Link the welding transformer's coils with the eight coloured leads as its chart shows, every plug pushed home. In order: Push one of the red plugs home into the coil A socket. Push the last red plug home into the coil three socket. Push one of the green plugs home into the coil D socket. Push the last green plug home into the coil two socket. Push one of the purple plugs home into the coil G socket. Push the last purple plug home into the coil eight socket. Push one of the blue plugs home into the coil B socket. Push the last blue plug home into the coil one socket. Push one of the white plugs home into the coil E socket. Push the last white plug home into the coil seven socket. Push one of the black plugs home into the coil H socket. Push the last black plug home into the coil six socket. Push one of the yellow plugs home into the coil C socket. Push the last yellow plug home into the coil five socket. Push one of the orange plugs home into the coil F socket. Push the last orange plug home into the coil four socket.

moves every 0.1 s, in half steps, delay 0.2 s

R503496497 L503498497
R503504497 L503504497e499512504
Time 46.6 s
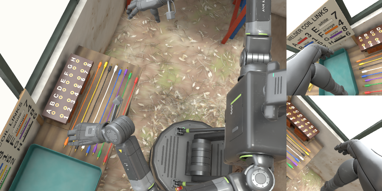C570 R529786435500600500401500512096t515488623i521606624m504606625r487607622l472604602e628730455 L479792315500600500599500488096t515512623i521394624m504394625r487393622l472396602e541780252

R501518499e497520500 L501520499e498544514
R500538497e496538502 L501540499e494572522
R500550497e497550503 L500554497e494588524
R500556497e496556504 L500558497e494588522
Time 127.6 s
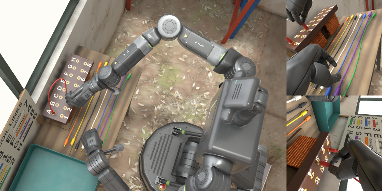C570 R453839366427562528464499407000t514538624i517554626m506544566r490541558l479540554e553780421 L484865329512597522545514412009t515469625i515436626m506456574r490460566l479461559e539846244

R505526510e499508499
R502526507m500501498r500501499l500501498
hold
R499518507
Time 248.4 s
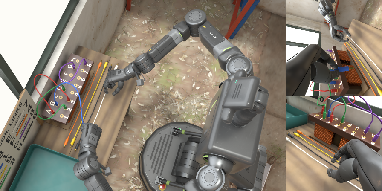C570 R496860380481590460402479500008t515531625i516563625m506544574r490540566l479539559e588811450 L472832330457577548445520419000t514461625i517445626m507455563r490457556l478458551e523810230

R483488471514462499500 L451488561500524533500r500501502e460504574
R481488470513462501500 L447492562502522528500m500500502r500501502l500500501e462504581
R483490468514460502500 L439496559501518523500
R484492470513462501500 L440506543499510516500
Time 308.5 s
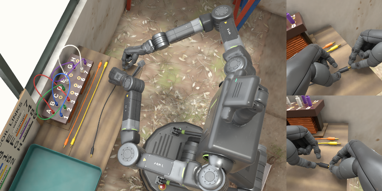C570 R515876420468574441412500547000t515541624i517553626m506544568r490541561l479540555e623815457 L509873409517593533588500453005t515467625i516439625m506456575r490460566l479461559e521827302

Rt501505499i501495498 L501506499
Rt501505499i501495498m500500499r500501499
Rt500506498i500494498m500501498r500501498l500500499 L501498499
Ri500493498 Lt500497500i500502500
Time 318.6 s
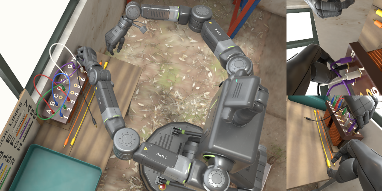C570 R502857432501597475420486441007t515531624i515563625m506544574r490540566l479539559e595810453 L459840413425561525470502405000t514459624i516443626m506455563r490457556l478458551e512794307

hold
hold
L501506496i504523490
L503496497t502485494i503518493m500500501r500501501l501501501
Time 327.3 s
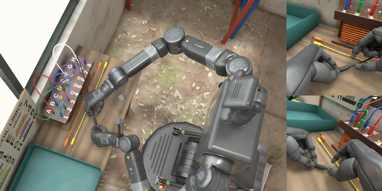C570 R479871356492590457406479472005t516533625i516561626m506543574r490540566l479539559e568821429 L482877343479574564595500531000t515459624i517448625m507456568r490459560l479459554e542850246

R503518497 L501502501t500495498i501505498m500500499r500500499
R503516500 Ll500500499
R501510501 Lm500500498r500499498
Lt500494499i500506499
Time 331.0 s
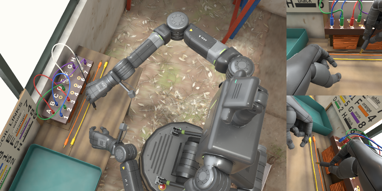C570 R478845368468595499425474439000t514538625i516555627m506544567r490542559l478541553e567799438 L485863340496580560599511492008t515469624i515437625m507456574r490460566l478461560e534834233

R496466531529482521500 L499490516491538510500
R496468531529482521500 L499490516489538509500
R493470532529480521500 L498488517489540509500
R495474530529482521500 L498488517491538510500e465452509
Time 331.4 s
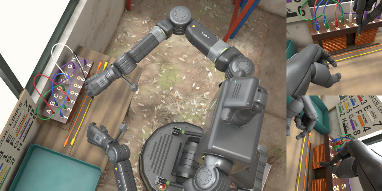C570 R476838375455588512437478425000t514538625i516556627m506544567r490542559l478541553e569793441 L484862342505584554593516466008t515469624i515437625m507456574r490460566l478461560e529827233

R495478530531482520500 L499490516491538510500e468454512
R496478531531482520500 L499490516489538512500e470458516
R495480530528482520500 L501488517488538511500
R493482532528482520500 L500490518488538511500
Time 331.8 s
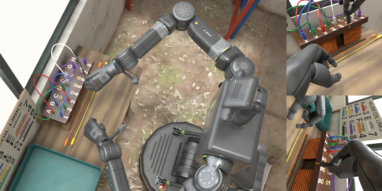C570 R473833381441577523450487414000t514538625i516556627m506544567r490542559l478541553e571789443 L484860345512588545579519442008t515469624i515437625m507456574r490460566l478461560e523818235

R479488532527484518500 L500490518489538509500
R465494533522486514500 L499490516491538510500
R456506528512492508500 L501488517491540510500
R457514521 L501490517489540512500
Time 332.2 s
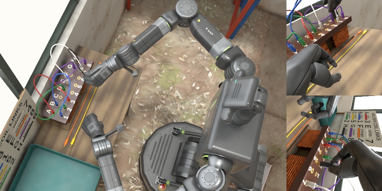C570 R470830388429564528461498408000t514538625i516556627m506544567r490542559l478541553e572786444 L484859348516592535560519423008t515469624i515437625m507456574r490460566l478461560e517812240

R471522512e484500485 L501490517491538510500
R485524505 L501490514491534510500
L503490511492526506500
R503506500 L505492510495520506500
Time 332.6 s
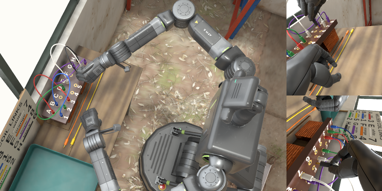C570 R462833391427562529464500407000t514538625i516556627m506544567r490542559l478541553e569786441 L483858351517595524537516409008t515469624i515437625m507456574r490460566l478461560e514811247

L503494505497512503500
hold
hold
hold
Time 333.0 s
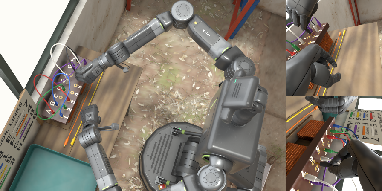C570 R462835392427562529464500407000t514538625i516556627m506544567r490542559l478541553e569786441 L484857353517597519525514404008t515469624i515437625m507456574r490460566l478461560e513811250

R503498503495500503500
R505500507489500506500
R508500509486500506500
R508500509486500506500
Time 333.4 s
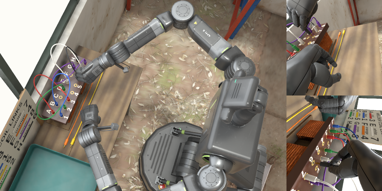C570 R462835392426561527464496407000t514538625i516556627m506544567r490542559l478541553e570788442 L484857353517597519525514404008t515469624i515437625m507456574r490460566l478461560e513811250

R506504505
R504506501496500502500
R501506499
R501506499 L501498499
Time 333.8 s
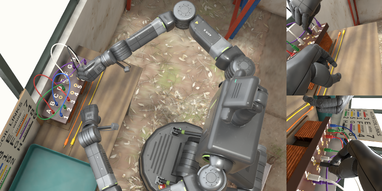C570 R463836393424561523464489407000t514538625i516556627m506544567r490542559l478541553e572791444 L484857353517597519525514404008t515469624i515437625m507456574r490460566l478461560e513811250

R501504499
hold
hold
hold
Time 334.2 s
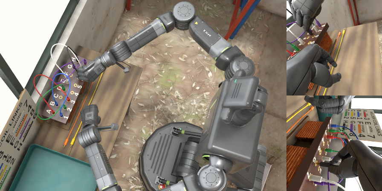C570 R463837393424561522464489407000t514538625i516556627m506544567r490542559l478541553e572792444 L484857352517597519525514404008t515469624i515437625m507456574r490460566l478461560e513811250

hold
R503500500
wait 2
R503502500505500497500t502513496i502487496r500500499
R503506500512500495500t502514496i502486495m500500498r500501498l501501499
R503510500515500495500t503515495i503485494m500500497l500501498
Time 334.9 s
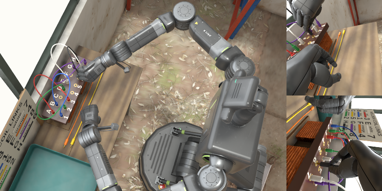C570 R463837393424561523464490407000t514539625i516556627m506544567r490542559l478541553e572791444 L484857353517597519525514404008t515469624i515437625m507456574r490460566l478461560e513811250

R501514501514500494500t502517494i503483493r500501498
R504518504t503519493i504480492
R505520507t503521492i504478491m500500499
R507524507t503523491i503475490r500500499
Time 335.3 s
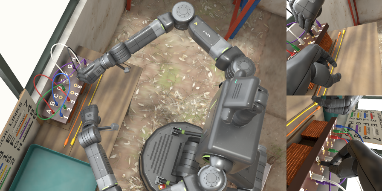C570 R463839393426561528464499407000t514540625i517556627m506545564r490543557l478542552e570789442 L484857352517597519525514404008t515469624i515437625m507456574r490460566l478461560e513811250

R508532509t502525490i501474489
R505528507
R500528506i505473488
hold
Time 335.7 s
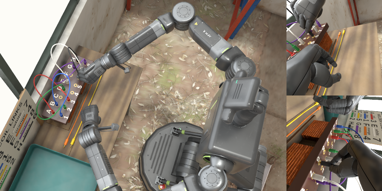C570 R463839393425560527464498407000t513541625i516557627m506545563r490543556l478542551e571791442 L484857352517597519525514404008t515469624i515437625m507456574r490460566l478461560e513811250

R503526505
hold
hold
hold
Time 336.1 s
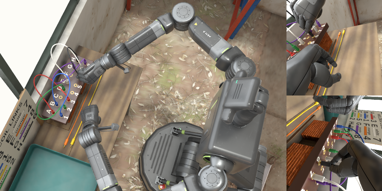C570 R463839393425560527464498407000t513541625i516557627m506545563r490543556l478542551e570791442 L484857352517597519525514404008t515469624i515437625m507456574r490460566l478461560e513811250

R502526507
R500526508
R502526504
R504526501
R509526502
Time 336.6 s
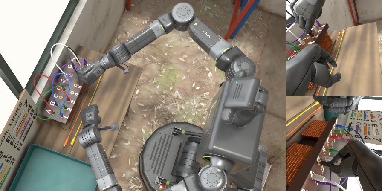C570 R463839393425560527464498407000t513541625i516557627m506545563r490543556l478542551e570791442 L484857352517597519525514404008t515469624i515437625m507456574r490460566l478461560e513811250

R510526507
R508526509
R505526512503502494500
R505526510
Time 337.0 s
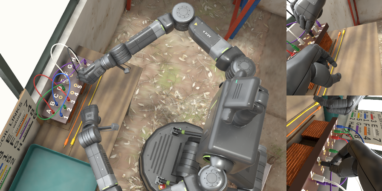C570 R463839393425560527464498407000t512541625i516557627m506545563r490543556l478542551e571791442 L484857352517597519525514404008t515469624i515437625m507456574r490460566l478461560e513811250

R503526505
hold
hold
hold
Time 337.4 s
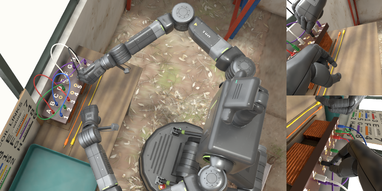C570 R463840393426561528464499407000t513541625i516557627m506545563r490543556l478542551e570792442 L484857352517597519525514404008t515469624i515437625m507456574r490460566l478461560e513811250

R503506500t504523490i505474489 L495500493497490500500t500499500i500501500
R501496499t504516493i504481492m500500502r500500502l501499501 L489500485493480502500
R501496499t503502498i501495497m500500504r500498506l501497503 L482500476492472503500e500476479
R505494497t501500499i499497498m500499509r500498505l501498507 L479500473492466503500e502474477
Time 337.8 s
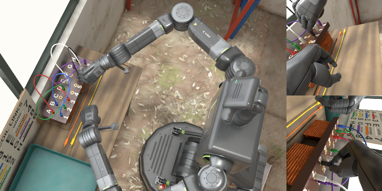C570 R463840393426561528464499407000t515540625i519556627m506544564r490542557l478541552e570791442 L482857351515597517533512406007t515469624i515438625m507456574r490460566l478461560e513810249

R524484492t499494499i498503499m500499509r500498507 L477500469490462502500
R540466485t500497500i499502500m500498504l500500504 L479500470490462502500
R560450481497504500500t500492500i499507500m500500502r500500502 L477500469489460503500
R567448482494510497500t500495500i499505500m500500501r500500501l500500501 L477502469489460503500
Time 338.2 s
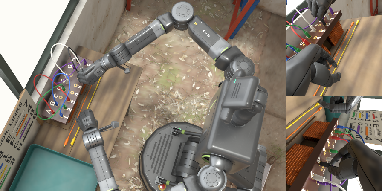C570 R466837392427562529463500407000t515536624i516558625m506543573r490540565l479539558e572790444 L477857345510598515552507415007t515468624i515438625m507456574r490460566l478461560e513806245

R555468496487520494500t500497500 L476502470489462503500
R533492511481528491500i500501500r500500501 L474504469490462502500
R520508520478534491500 L474504469490462502500
R515510522478534491500e507520504 L474506469490460505500
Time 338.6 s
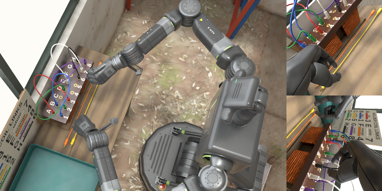C570 R477831391433567532453494412007t515531624i515562625m506543574r490540566l479539559e578792448 L472858339505599510573503431007t515468624i515438625m507456574r490460566l478461560e514805243

R515512522480534490500 L474504469490462505500
R517512523480534490500 L476506470489462503500e495498512
R517512523478534488500 L470514473490464502500e494500519
R517514523477534490500 L468526479490468502500e491506525
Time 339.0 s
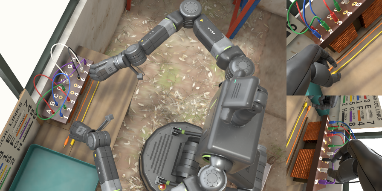C570 R480834396447577536431486429007t515531624i516562625m506543574r490540566l479539559e580795449 L466860332501600503590501456007t515468624i515438625m507456574r490460566l478461560e514805244

R514516523478534491500 L470540492494480500500
R516518525480534490500 L475542501497490500500
R516518525480534490500 L483528504
R517522523480534490500
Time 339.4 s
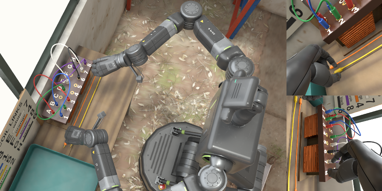C570 R483838400459584535417482447007t515531624i516562625m506543574r490540566l479539559e581799449 L460866330501600500594499467007t515468624i515438625m507456574r490460566l478461560e512808248

R517524523478534491500
R516522525478534491500 L503498500
R517526526480534490500
R516528525480534490500
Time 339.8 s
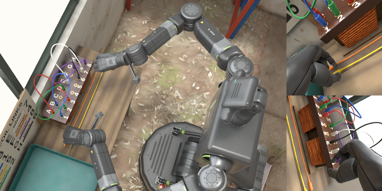C570 R486843405473592529406482470007t515531624i516562625m506543574r490540566l479539559e583803449 L459868330500600500595500467007t515468624i515438625m507456574r490460566l478461560e512808249

R516532525480534490500
R516530525478534491500e506510500
R517532526478534488500
R517532526480534490500
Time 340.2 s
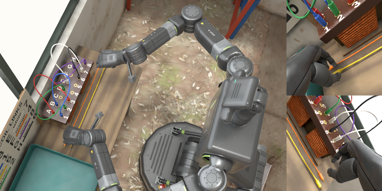C570 R490849410485597521401486495007t515531624i516562625m506543574r490540566l479539559e584806449 L459868330500600500595500467007t515468624i515438625m507456574r490460566l478461560e512808249

R517536526480534490500
R516536527478534491500
R510542528478532491500
R503548527483528492500
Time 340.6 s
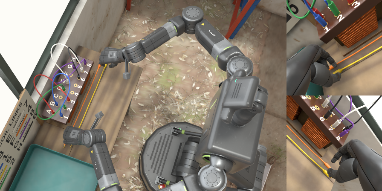C570 R493857414495600508402494520007t515531624i516562625m506543574r490540566l479539559e586808450 L459868330500600500595500467007t515468624i515438625m507456574r490460566l478461560e512808249

R493552520488518495500
R482546514
R485530505
hold
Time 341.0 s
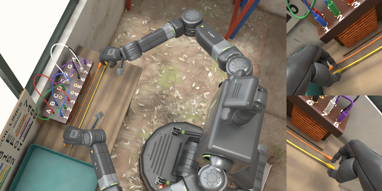C570 R492867418500600500406500533007t515531624i516562625m506543574r490540566l479539559e586813448 L459868330500600500595500467007t515468624i515438625m507456574r490460566l478461560e512808249

hold
hold
hold
hold
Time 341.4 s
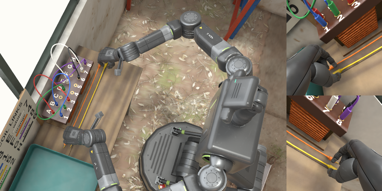C570 R491868419500600500405500533007t515531624i516562625m506543574r490540566l479539559e585814447 L459868330500600500595500467007t515468624i515438625m507456574r490460566l478461560e512808249

hold
R500496500
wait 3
R495514503 L496512502
R488528505e487506491 L490526505
R489534503 L490534505
R493526502500502500500 L495528503
